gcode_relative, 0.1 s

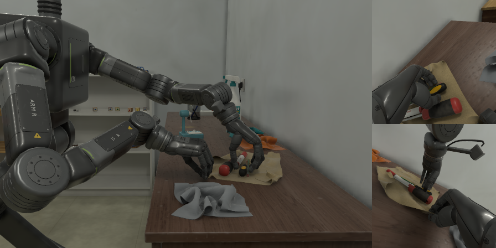R 464 -137 823, 44 13 -89, 89 -17 42, 0, tips 15 37 125, 20 52 126, 4 49 126, -13 47 122, -27 49 109. L 581 -109 827, -9 -6 -99, -96 28 7, 28, tips 14 -26 124, 21 -68 125, 4 -69 125, -12 -69 122, -28 -71 110. Base. Camera 371 -942 1108, 5 98 -18, 100 -4 1

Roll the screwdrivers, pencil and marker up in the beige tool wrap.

T1 G91 G1 X0.0 Y0.0 Z0.0 A0.0 B0.0 C0.0 S0.5
T2 G91 G1 X0.0 Y0.0 Z-1.5 A0.0 B0.0 C0.0 S27.6
